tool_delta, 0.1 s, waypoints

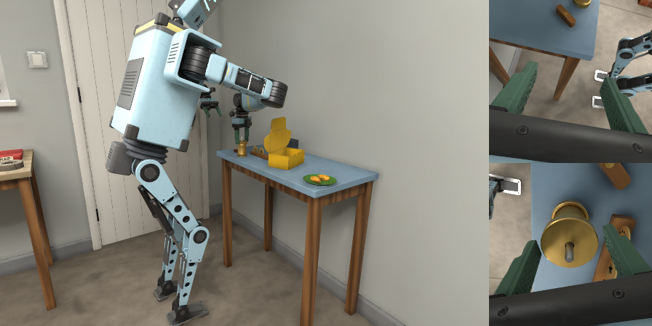R -12 307 1497, 0 100 0, 59 0 81, 70. L -181 205 1776, 43 64 -64, -83 -1 -56, 70. Base. Camera 1140, 0 28 96, 100 0 0

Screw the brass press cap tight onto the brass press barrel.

R500500500500500442500 L500500501500501500500 B500500500
